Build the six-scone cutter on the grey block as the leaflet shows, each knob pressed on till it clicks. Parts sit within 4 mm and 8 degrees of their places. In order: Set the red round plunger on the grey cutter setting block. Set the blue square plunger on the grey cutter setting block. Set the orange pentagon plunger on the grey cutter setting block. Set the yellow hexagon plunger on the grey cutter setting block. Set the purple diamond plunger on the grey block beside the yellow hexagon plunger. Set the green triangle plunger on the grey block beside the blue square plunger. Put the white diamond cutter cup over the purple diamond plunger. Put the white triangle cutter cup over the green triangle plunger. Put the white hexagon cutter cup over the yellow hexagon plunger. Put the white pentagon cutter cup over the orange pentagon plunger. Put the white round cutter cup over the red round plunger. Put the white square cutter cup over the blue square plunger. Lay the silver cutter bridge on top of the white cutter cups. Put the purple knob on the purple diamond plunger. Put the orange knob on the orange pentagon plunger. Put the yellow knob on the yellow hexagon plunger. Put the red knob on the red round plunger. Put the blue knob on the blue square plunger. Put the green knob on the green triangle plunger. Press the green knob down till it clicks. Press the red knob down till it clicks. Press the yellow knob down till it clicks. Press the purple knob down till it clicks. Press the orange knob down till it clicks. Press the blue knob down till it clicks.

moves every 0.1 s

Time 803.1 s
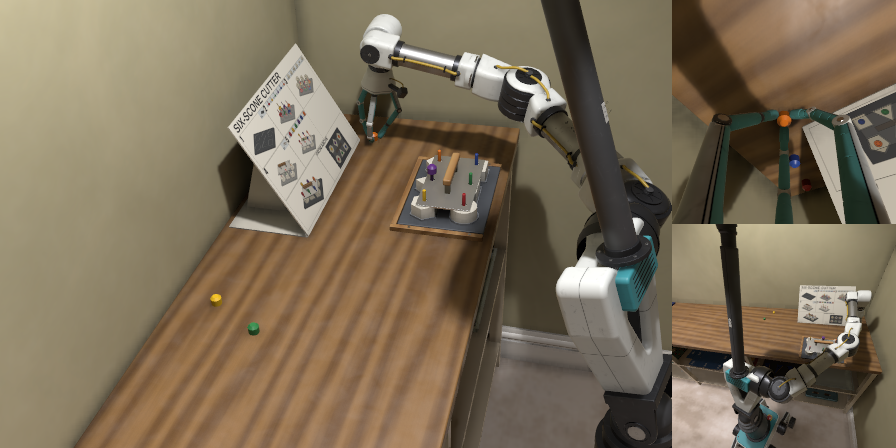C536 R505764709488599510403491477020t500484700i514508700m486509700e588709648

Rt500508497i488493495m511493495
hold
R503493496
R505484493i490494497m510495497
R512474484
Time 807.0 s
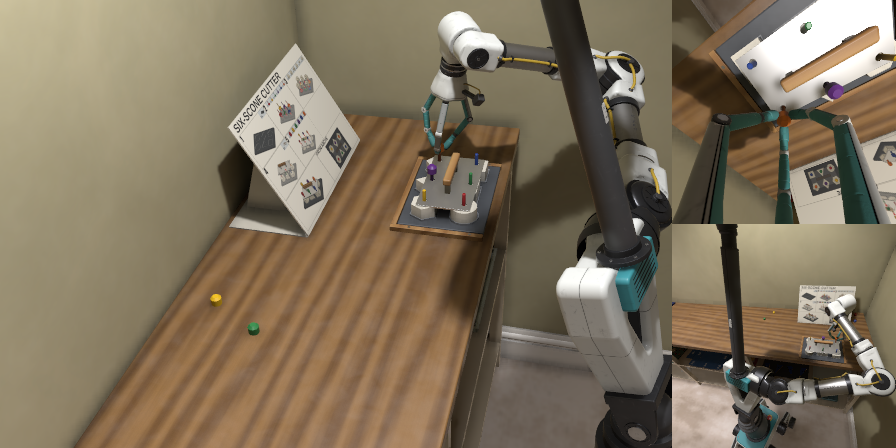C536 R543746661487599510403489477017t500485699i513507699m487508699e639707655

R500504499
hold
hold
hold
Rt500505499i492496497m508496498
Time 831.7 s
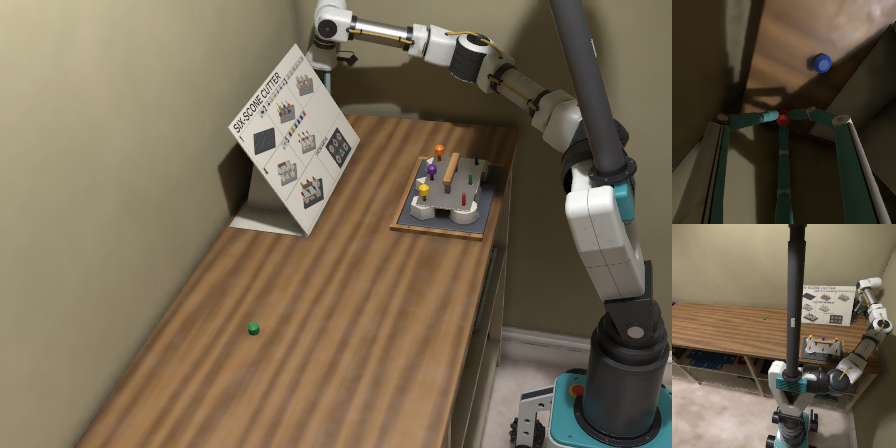C536 R464757735474596502460491409018t500484699i513507699m487507699e567709700

R507440494
R511439492500502499500
R514440490
R519441486
R525444483501501500500
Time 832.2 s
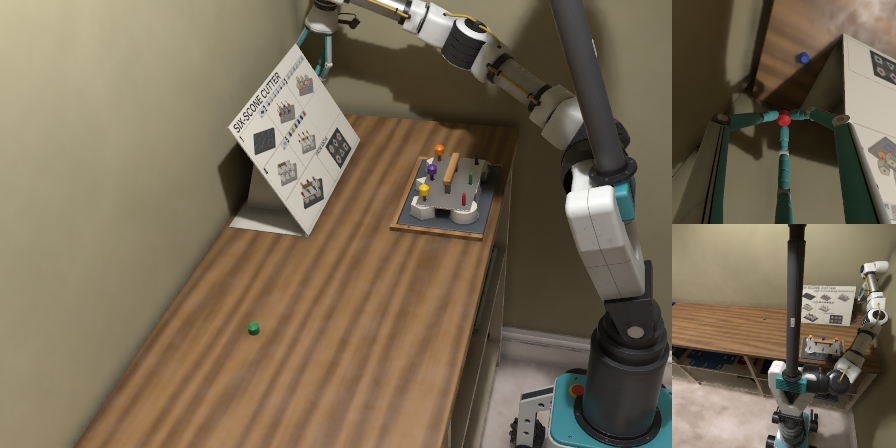C536 R468730732475597502458491410018t500484699i513507699m487507699e564696692

R529447480
R530450477500501500500e522479505
R528450473500501500500e518477500
R522449468e509474490
R514450465500501500500
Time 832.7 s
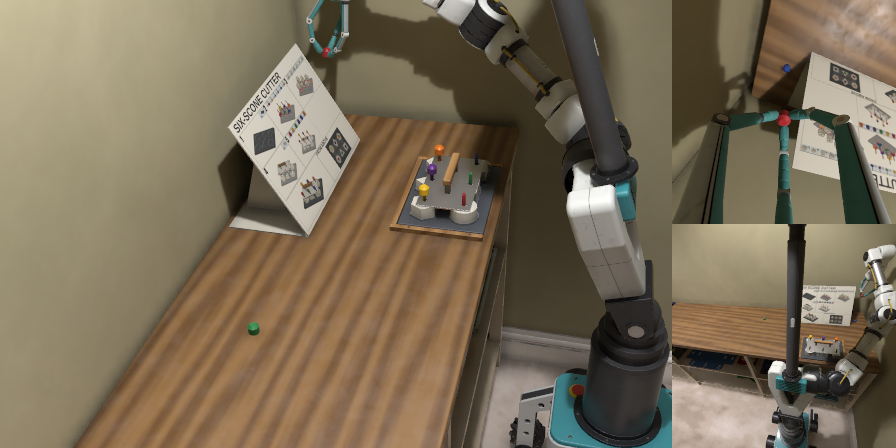C536 R480707722474596504456492410018t500484699i513507699m487507699e574685694

R502451463
R494452461500502499500
R486461457
R482474455
R485495466500501500500
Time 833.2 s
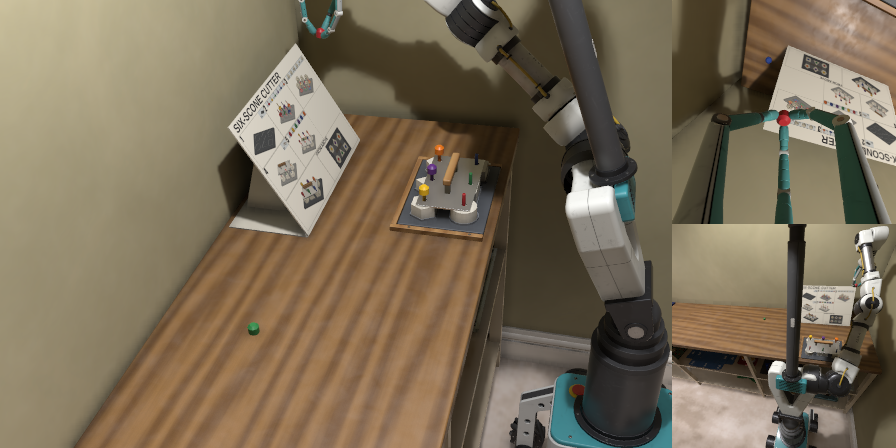C536 R476688705475597504455492411018t500484699i513507699m487507699e563673671

R492513480
R498526492
R500531495
R500530493e513519532
R500528493
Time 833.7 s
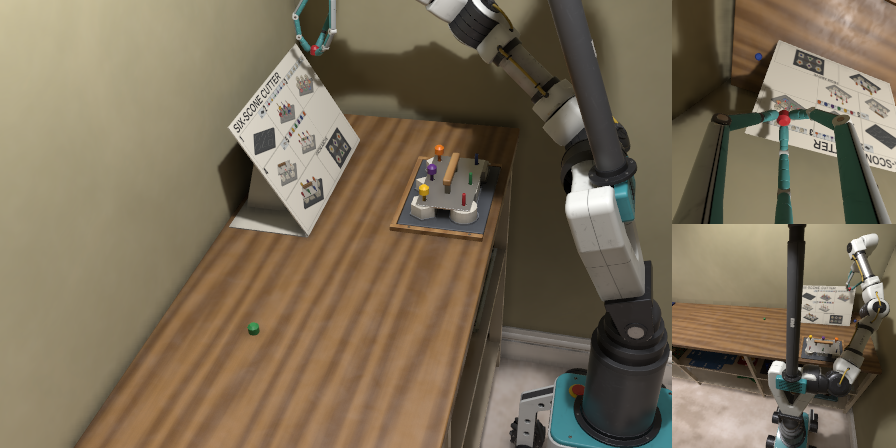C536 R473698699475597504454492412018t500484699i513507699m487507699e567680684

R501519495
hold
R501502498
hold
hold
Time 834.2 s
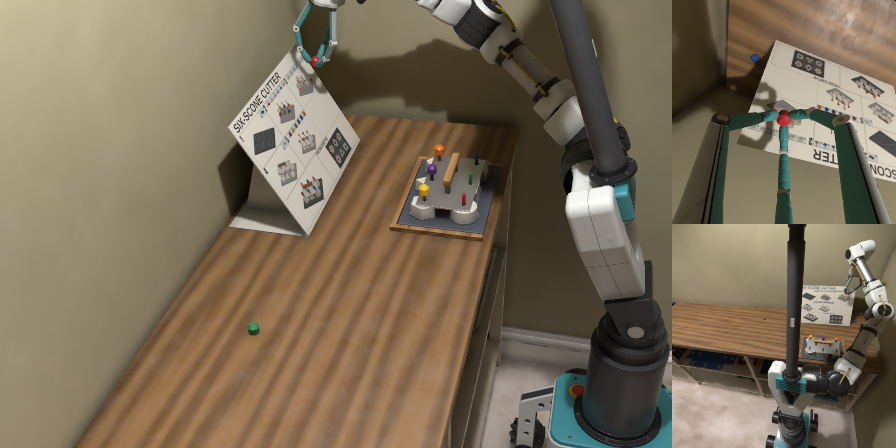C536 R473703698475597504454491412018t500484699i513507699m487507699e570682688

hold
hold
R502498498
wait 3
B499500500
Ri491493496m510495496 B492495500
B480488500
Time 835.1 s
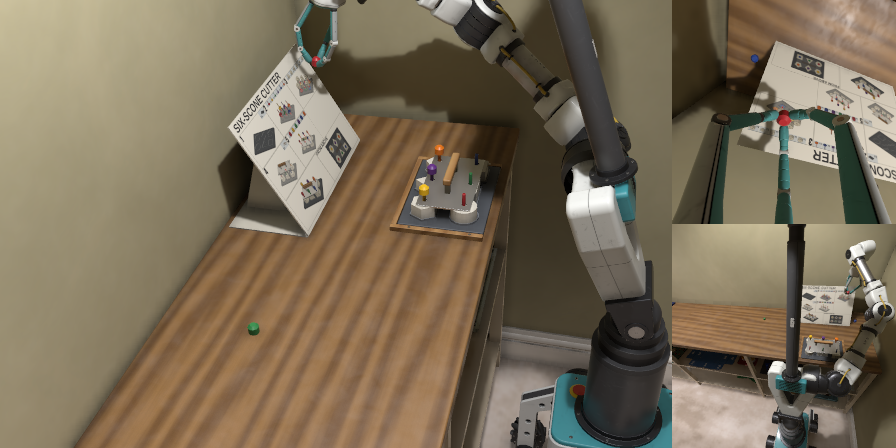C536 R474704698475597504454492412018t500484699i513507699m487507699e571682689

B467479500
Rm508494497 B458474500
B456473500
B461477500
B472484500
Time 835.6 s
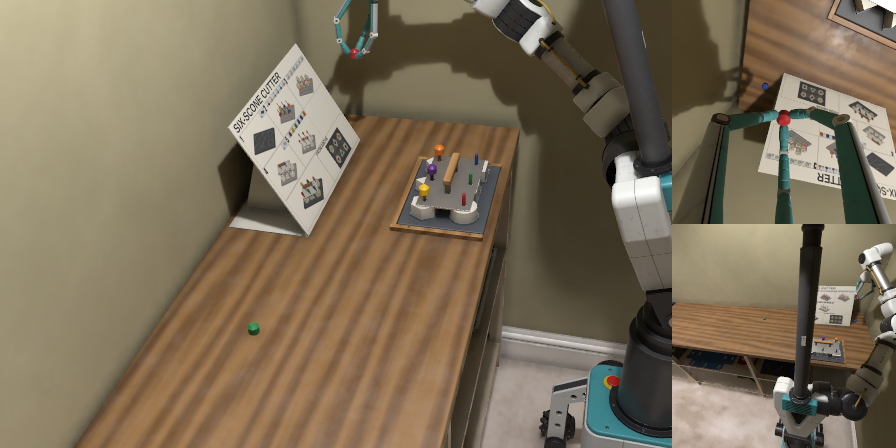C536 R498703706474597503454491412018t500484699i514507699m488507699e595683695

B486492500
hold
hold
hold
hold
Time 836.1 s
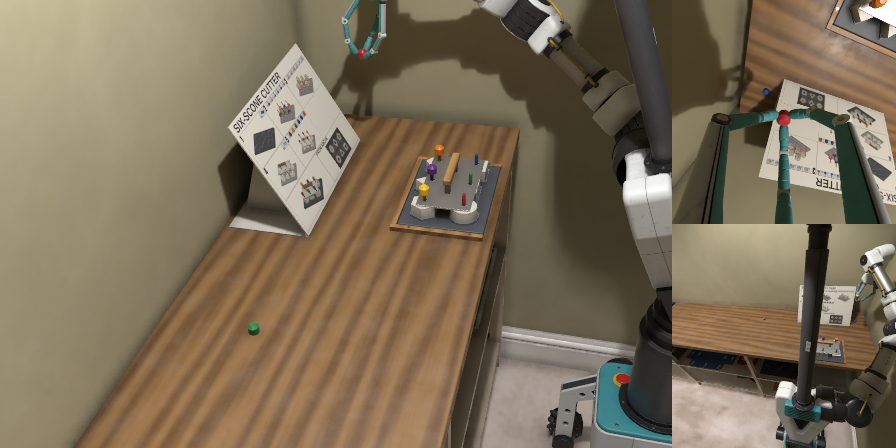C536 R501703705475597504454492412018t500484699i514507699m488507699e598682695

hold
hold
hold
hold
Ri489494496
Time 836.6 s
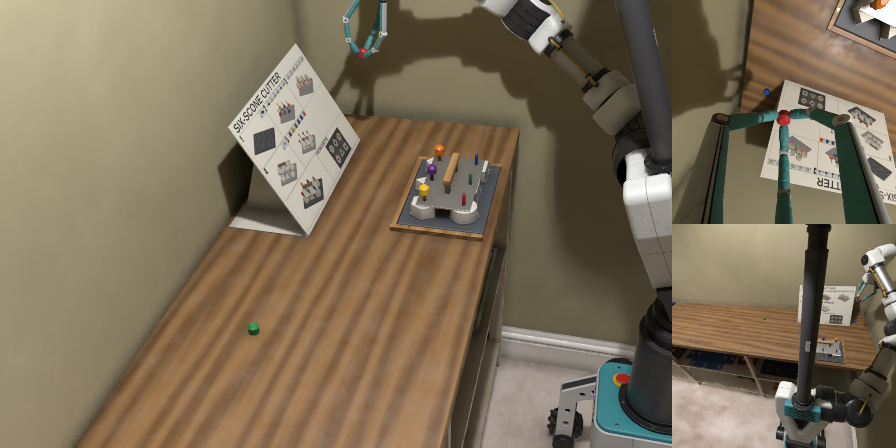C536 R502703706475597504454491412018t500484699i514507699m488507699e598682696

hold
hold
R501501487
R501504474500501500500
R501509457500502500500
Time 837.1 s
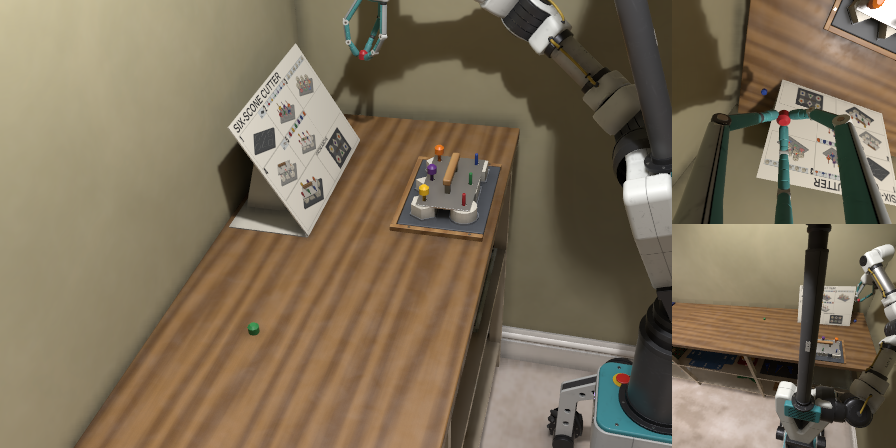C536 R501704702475597504454491412018t500484699i513507699m487507699e598683696

R501511445500503500500e501504503
R502514438500503500500
R504514435500503500500
R506515435500503500500
R509515436499503500500e495500496
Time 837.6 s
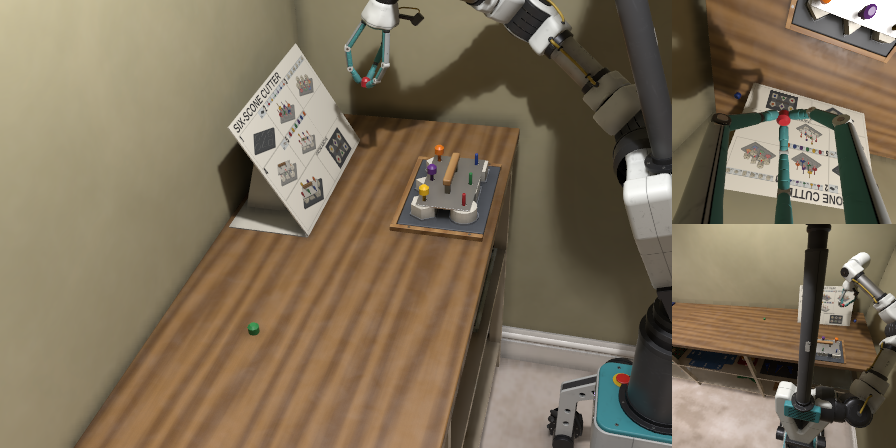C536 R502710676475597506449492414018t500484699i513507699m487507699e598684697

R513515437499503500500e495498495
R517515438499503500500e496498495
R521516440500503500500e496498495
R524516442499503500500e497498496
R531515444499503500500e499497497
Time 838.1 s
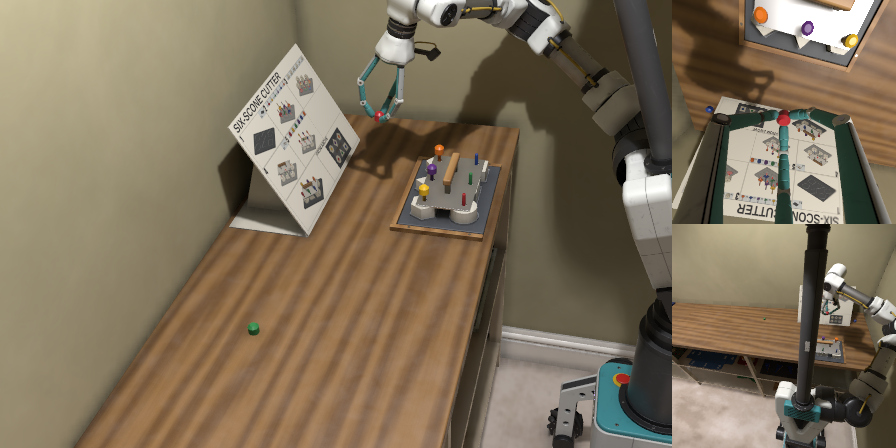C536 R510718649475596507445492417018t500484699i513507699m487507699e597682694

R537515447499503500500e501496498
R542516453500503499500e504496500
R547515458500503499500e507495502
R551514462499503500500e509494503
R553513465499503500500e510493503
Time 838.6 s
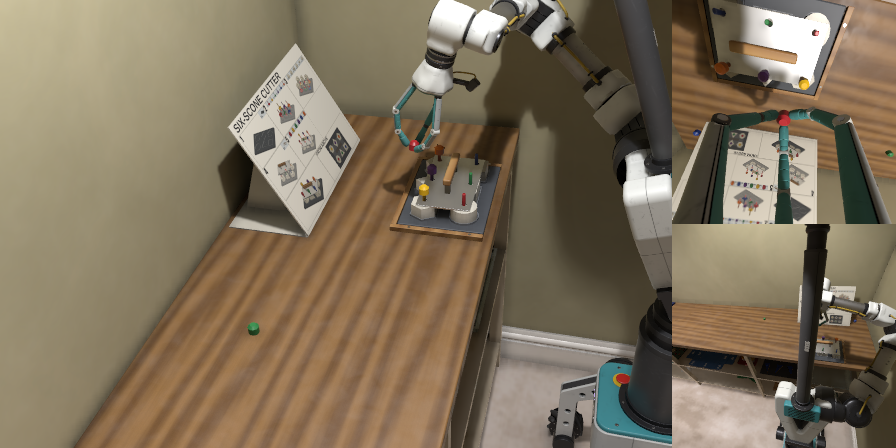C536 R529725629474596508441491420018t500484699i513507699m487507699e600678694

R553514467499503499500e509492501
R551515468500503499500e507491498
R544516472500503499500e505493498
R535518478e502497499
R521517486
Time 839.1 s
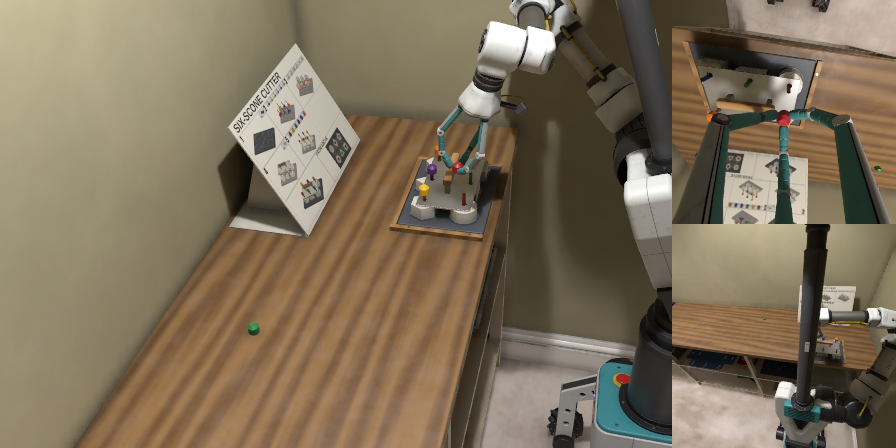C536 R550733616475596510437491422018t500484699i513507699m487507699e603674692

R510515493
R503509497t500509497i490493496m508495498
hold
hold
hold
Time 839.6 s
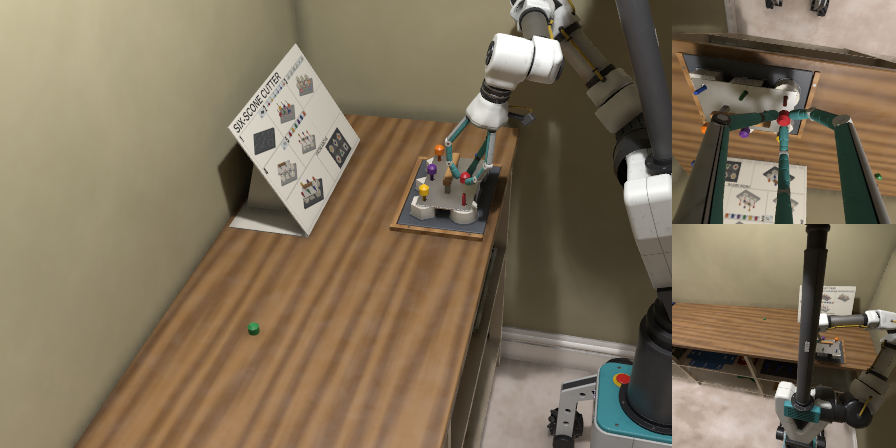C536 R552737614475596509437491423018t500485699i513507699m487507699e602674693

Rt500505498i493495497m505497498
R501499499
hold
R500499500
hold
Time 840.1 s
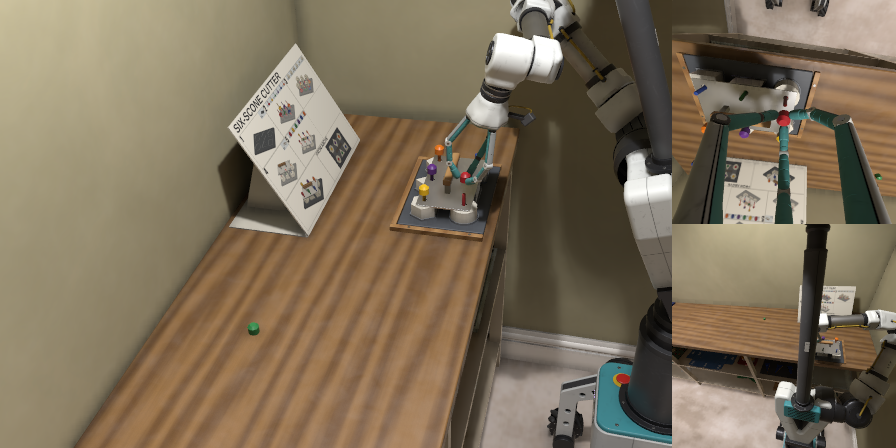C536 R552737614475597509437491423018t500484698i513507699m487507699e602675693

hold
hold
hold
R500508498502500499500
R499516497504500498500
R499520497
